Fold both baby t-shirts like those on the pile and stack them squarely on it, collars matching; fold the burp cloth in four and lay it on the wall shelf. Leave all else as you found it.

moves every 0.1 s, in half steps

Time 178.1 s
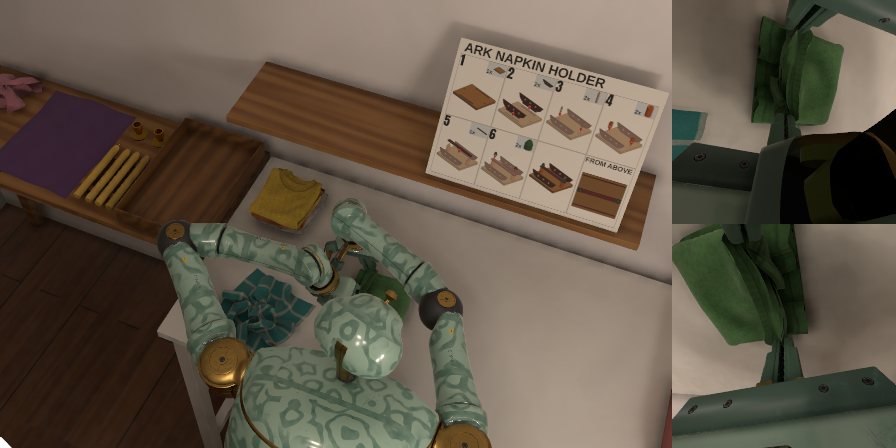C552 R517901534525596508411520540004e551857475 L506901507544589510582464456002e411848514

hold
hold
R496514501 L496512499498502500500
R493526502 L492524498
R493528502 L490526498497502497500
R496520501 L493520496
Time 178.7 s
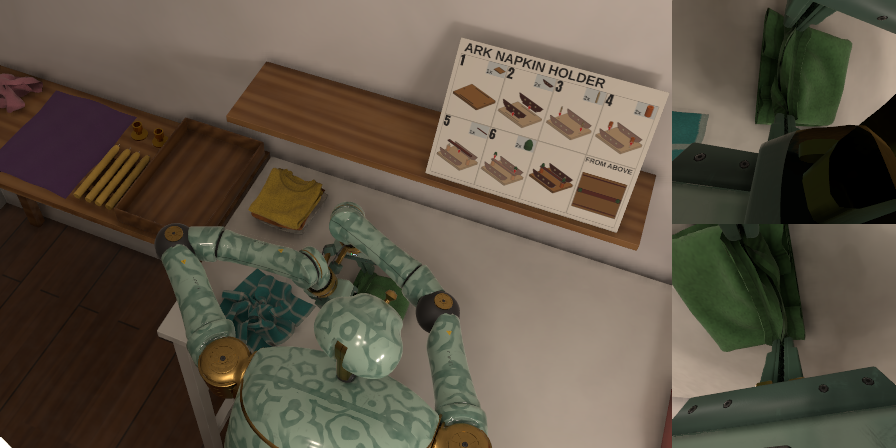C552 R516905534525596508411520540004e549859475 L505905507545589508581463456002e409852513

R496514501 L495514497
R498508501500502500514 L496508499500500502514
R496502501501500502508 L494504501500500502509
R491500502503498505508 L491500504501498504507
R487498503504498507500 L488498505502498507500
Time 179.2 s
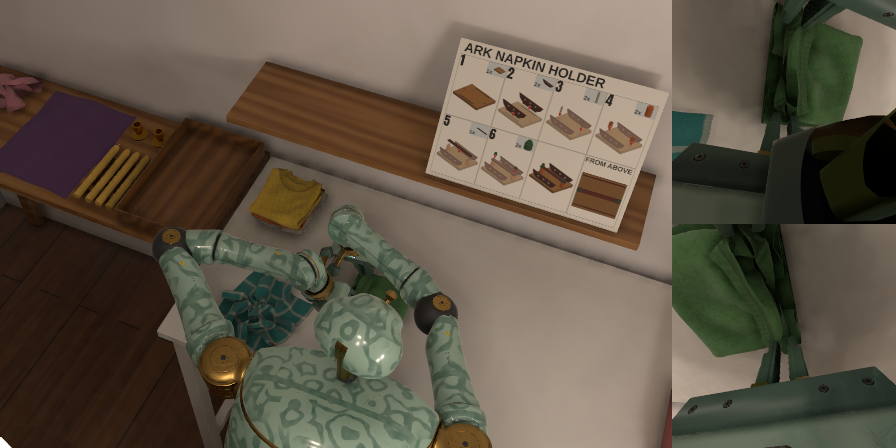C552 R514908535524597509410518540019e549861475 L503908507544589508582464456013e407853513

R485496505504498509505 L486496505504498507511
R480496507504498511500 L480494506504498509500
R477494509505498512500 L478494507504496511500
R475492509507498514500 L477492509505496514500
R480486507505498514506 L480488507505496514506
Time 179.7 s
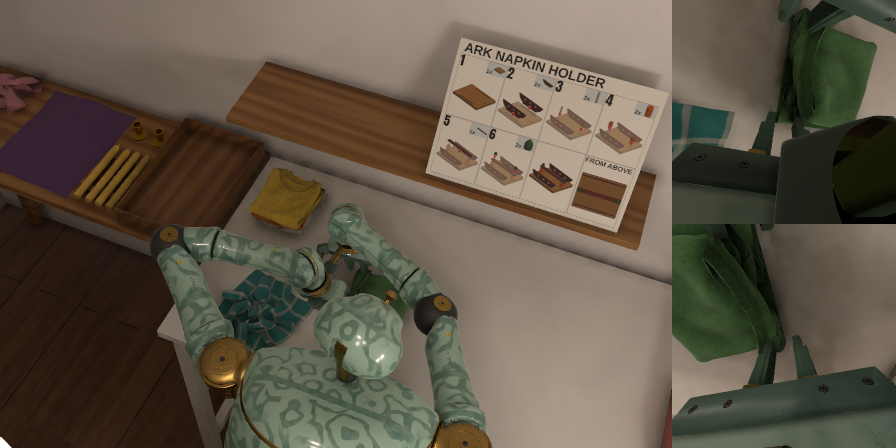C552 R509906537513598513408507539024e549861475 L498906509535593513586473457024e407849512

R486476505504498509500 L485476505505498512500
R491466502503498505515 L491466502504498509515
R505462495500500498500 L505464497
R514464493498502491500 L514466493
R512478495498502493500 L512480493
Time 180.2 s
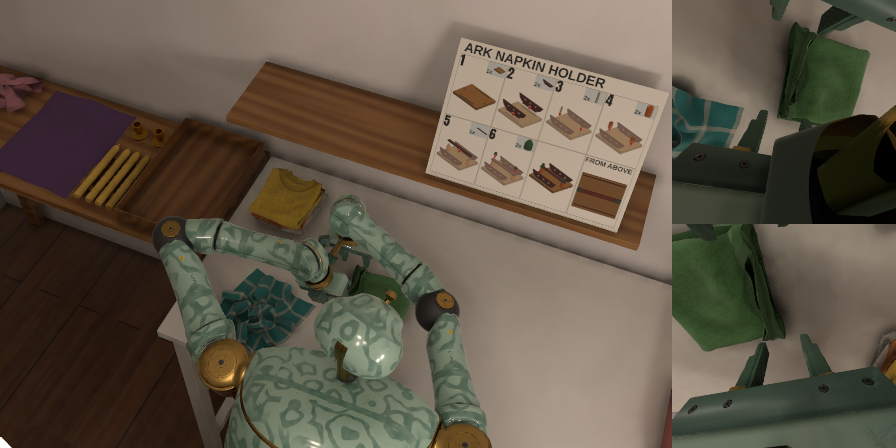C552 R508899537511598515408504538045e549857475 L497899510529594515588479458045e410842512

hold
hold
L500498500
hold
hold
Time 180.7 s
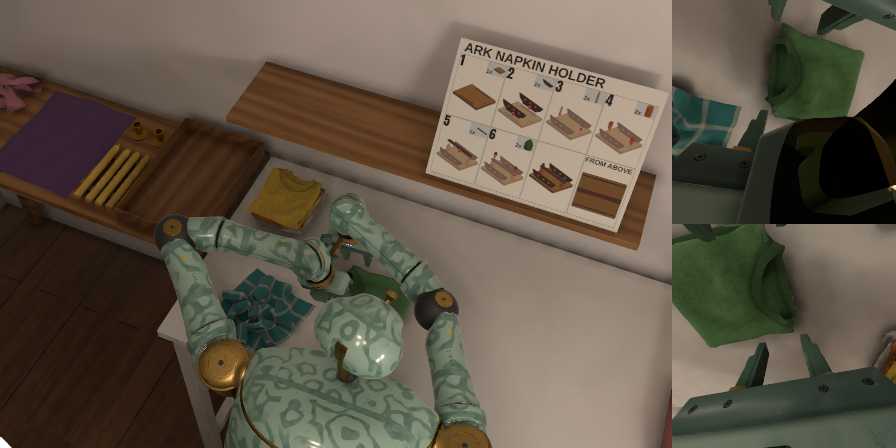C552 R509897537513598514408507539045e548856475 L498897509529594515588479458045e411842512

hold
R505512497499500496507 L507510496498500501507
R509524496498502491515 L512522493496500501513
R513528497498502489500 L514528493494500501500
R511528496498502491500 L514528495494500501500
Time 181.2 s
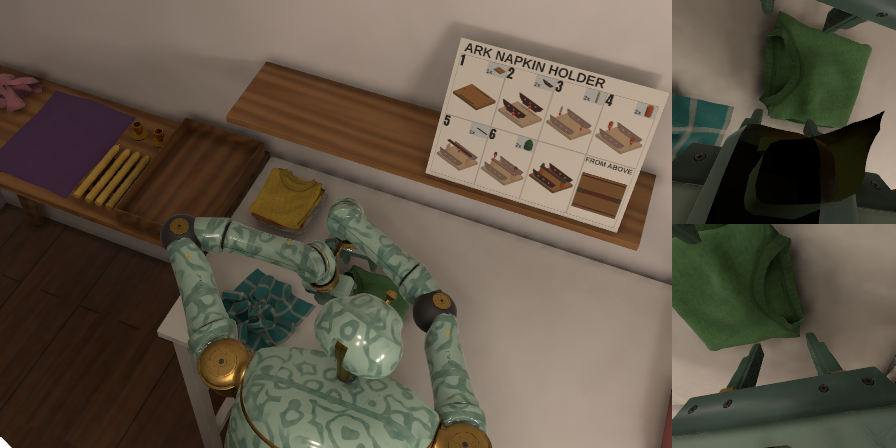C552 R511903536519597512409512540060e548858475 L500902508528595512589479459058e413844514

R507534496499500494500 L510534494496500501500
R505538497499500496500 L505538495
R502534499499500496500 L503534497498500500500
R500528498 L502528499
R502518499 L502518499498500500500
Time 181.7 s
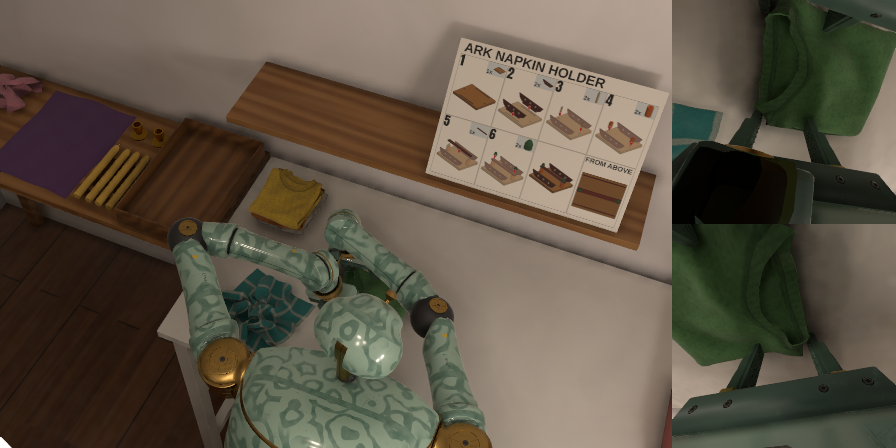C552 R512911536522597511410516540060e547864475 L502911508528596510589478459058e416849516

R502510499 L500510498
R504508499498502500500 L503510497
R507508498498502500493 L505508497498500500494
R509506496499500498500 L507508496
R509506496499500498486 L509506496499500498493
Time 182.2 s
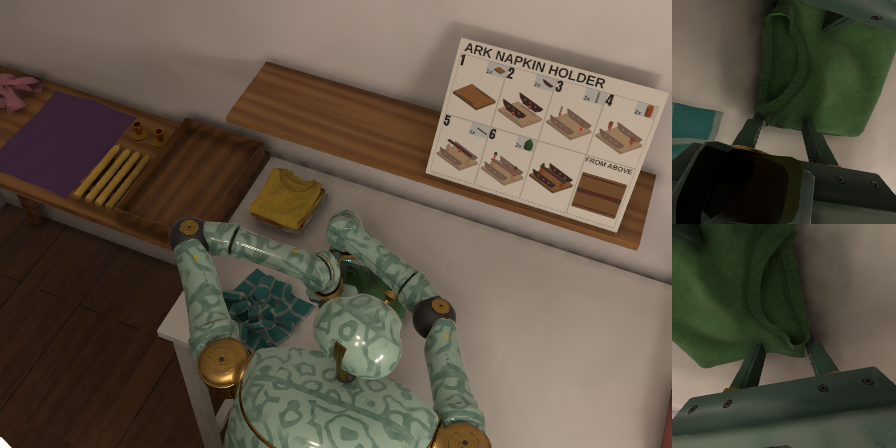C552 R512912536522597512410515540047e548864475 L502911507527596510589479459045e417849516

R511504496 L509506496
R511504496499500498491 L509504496499500498492
R511504496 L511504496
R509502498499500498493 L511502496499500498493
R509502498 L509500498
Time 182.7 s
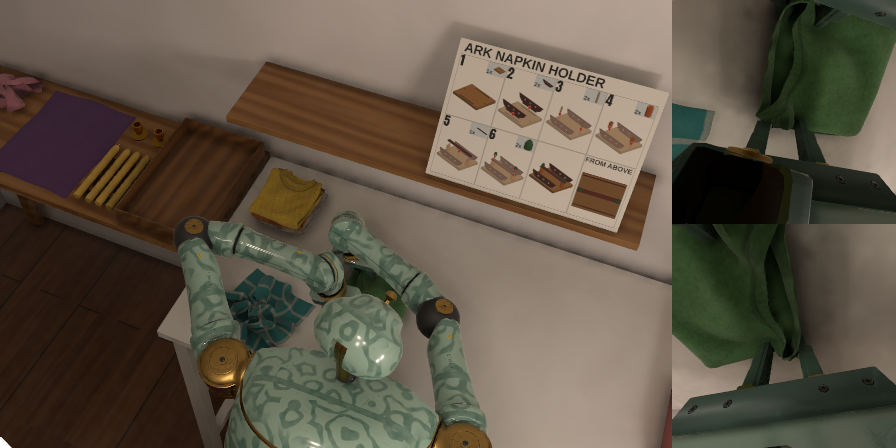C552 R514912535522597511410516541033e550864475 L503912507527596509589479459032e419849517

R507500498500500500493 L507498498500500498492
R507500496500500500500 L507498498
R507500498500500500493 L505498497500500498494
R507500498 L505498497
R505500497500500500492 L505498497500502500493
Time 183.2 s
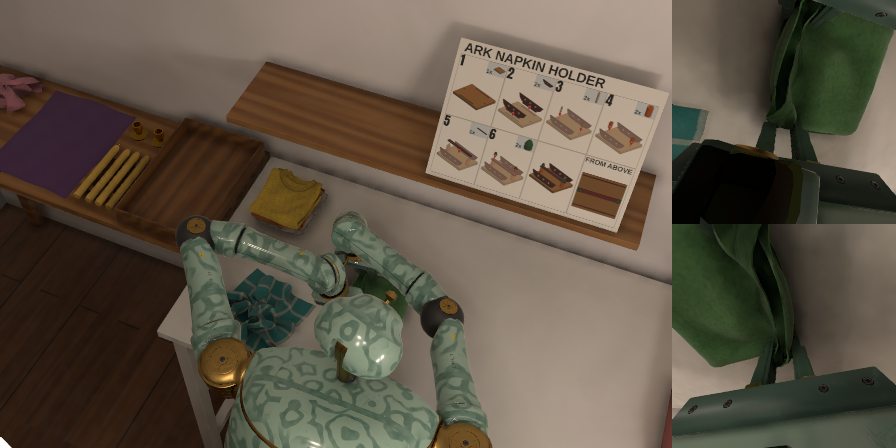C552 R516912534523597511410517540015e552864475 L505912506528596509589478459013e420849517

R505500497
R507502498500500500493 L504500499500500500495
R507502498 L505500497
R507502498 L505500497
R504502499
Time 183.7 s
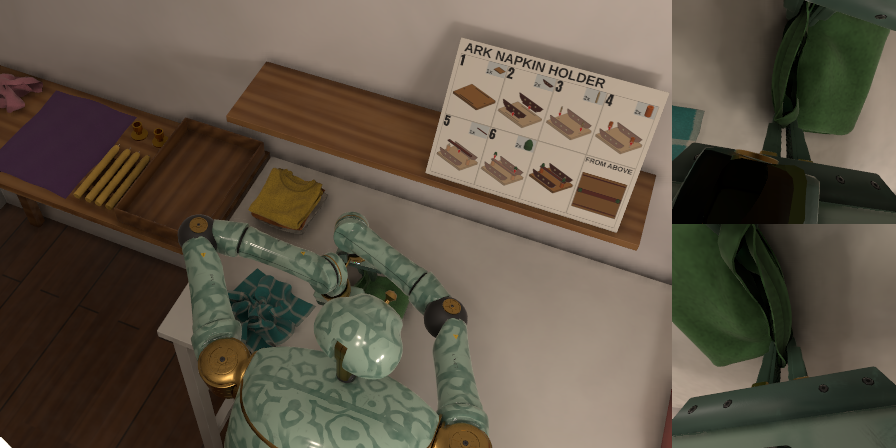C552 R517911534523597511410517540010e554864475 L506911506528596509589478459008e422848518

L502500499
R502502500500500500495
hold
hold
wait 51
R505488497500500502500 L503486497
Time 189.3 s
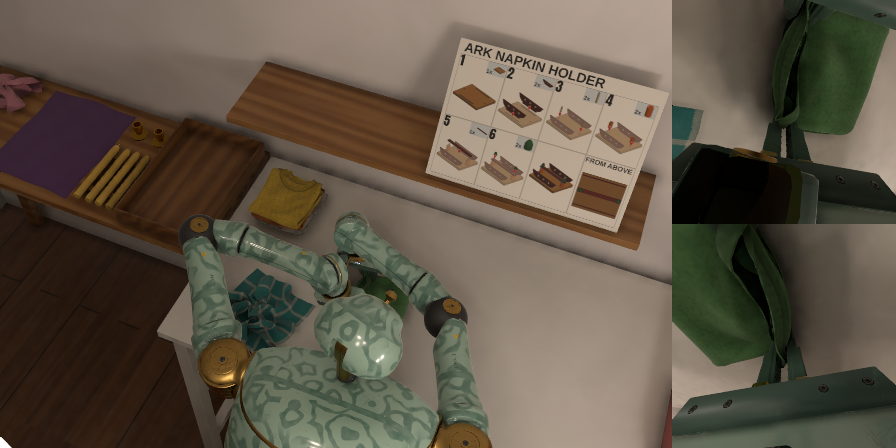C552 R517911534523597511410517540009e554864475 L506911505528596509589478459008e422848518

R507474496497500503500 L505472495501500502500
R508466494497500505500 L508466494501500504500
R506464493497500505500 L506466491501498504500
R506464493497500505500 L506466493
R506466493497500503500 L506466493501500502500
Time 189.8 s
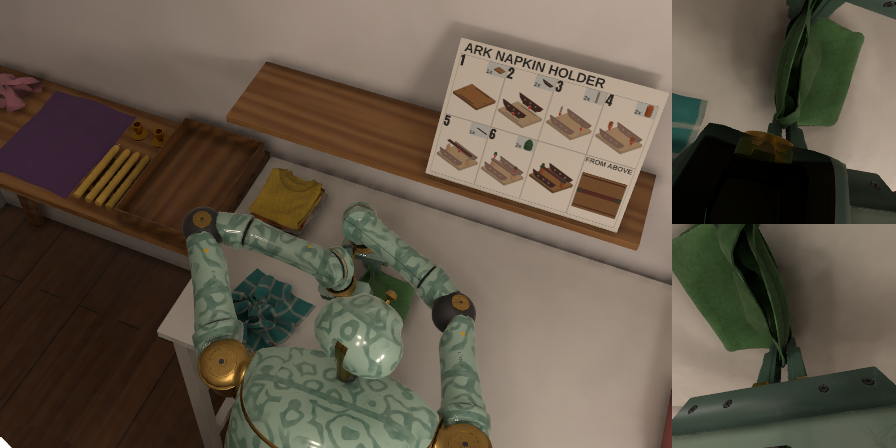C552 R519902532518598508409514539009e558860475 L508902504525596510589481460007e425841517

R506466493497500503500 L506466493501500504500
R506468493497500503500 L506468493
R505480495497500503500 L505482495
L501494496
hold
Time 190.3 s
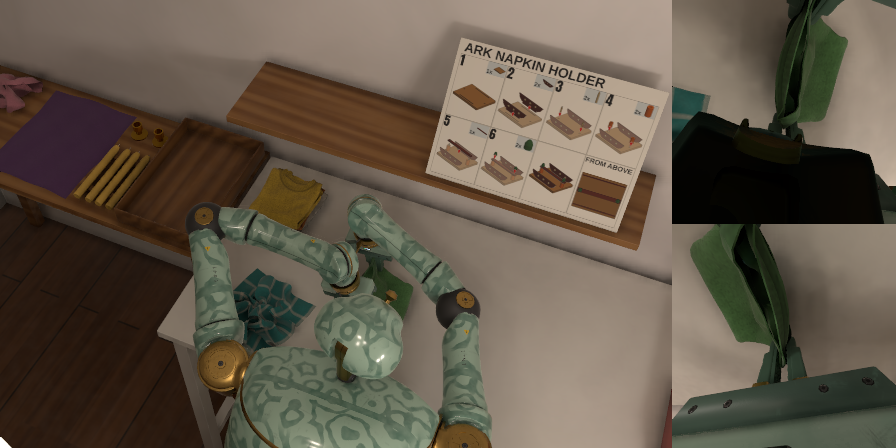C552 R520897531516599506409512539009e560856475 L509897503523597511590483460007e427836516

hold
hold
R506486493499500498500 L505488495503498505500
R514472485 L511476488504498509500
R527452474497502505500 L522456476504502511500
R537438468495506511500 L528440468502504511500
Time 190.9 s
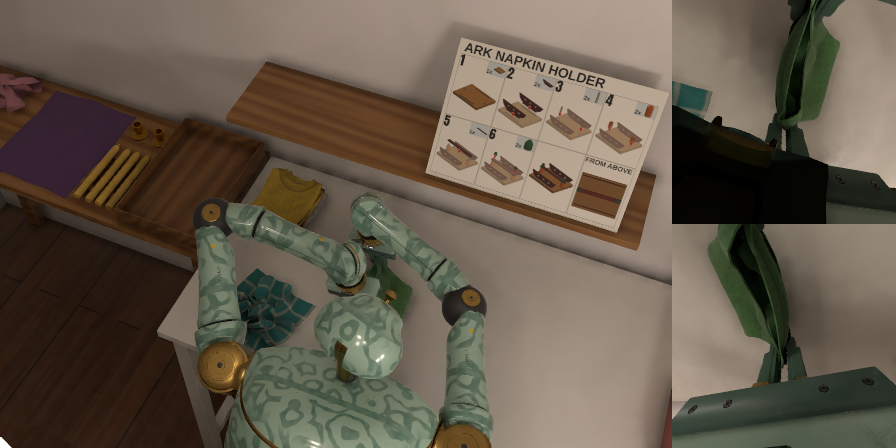C552 R523892528515599505409512539009e564852474 L512892501518597513591488459007e433830515

R541430465494510515500 L530432468503506513500
R541430467493514519500 L527432472505512514500
R538436470493520519500 L521438480505518514500
R535444475493526519500 L513446489505522512500
R530454478496528518500 L505456495508526510500
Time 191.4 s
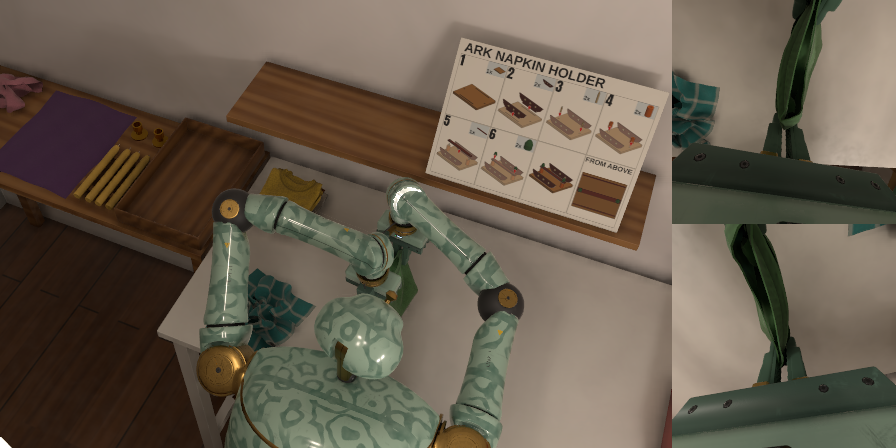C552 R533876521501600500414501550009e580841469 L518876495509598515586500449007e445816508

R525464479498530516500 L500466498508528510500
R523470481499532514500 L498472501506530508500
R523474481499534514500 L497476505506530508500
R521476482501534513500 L496478507506530508500
R519480482504532511500 L499480506507530506500e501506504
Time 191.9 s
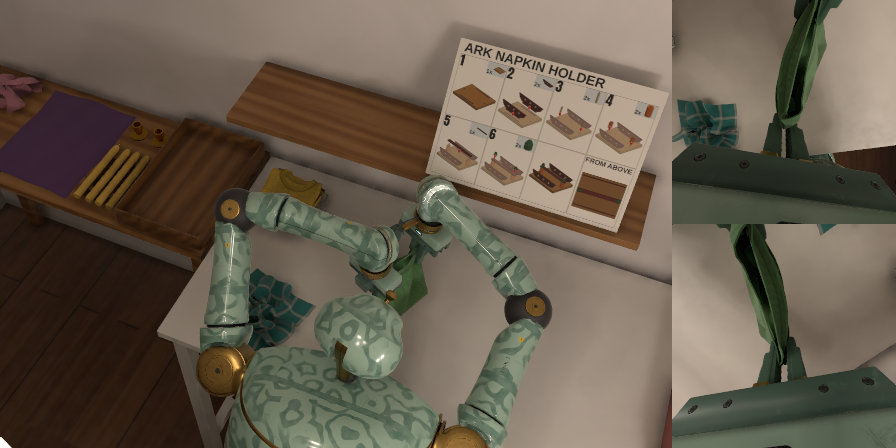C552 R540867516487599501433491574009e592837462 L518867495506598519569510428007e446814506

R515482481504532511500 L496482507507530506500e498510508
R512484482504532509500 L493484511509528506500
R512484482506532508500 L495486511509528504500
R512486482506532508500 L497488512509530504500
R510488484508532508500 L497490514509530504500
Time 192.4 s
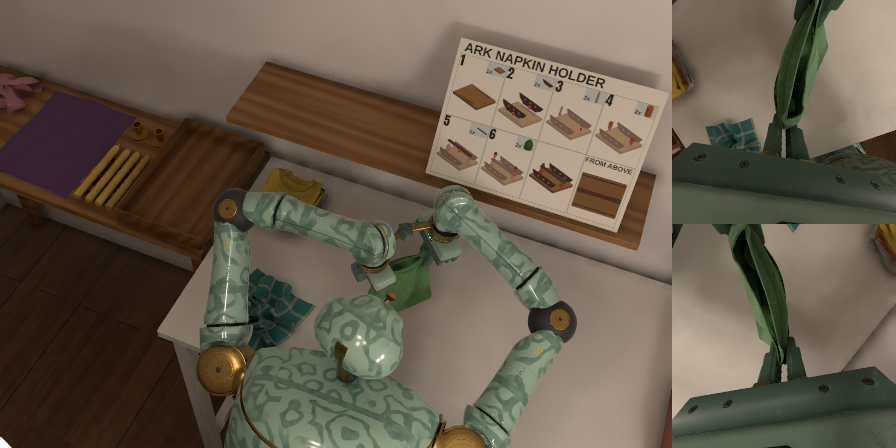C552 R545862511480597512462481591008e602835455 L517863499507597525543520412007e445816508

R510490486509534506500 L498490516510530502500
R510490486507534504500 L500488518510530502500
R508490485507532504500 L500488518510530502500
R507490487509532504500 L501490521510528502500
R507490489510532502500 L503492521510528500500
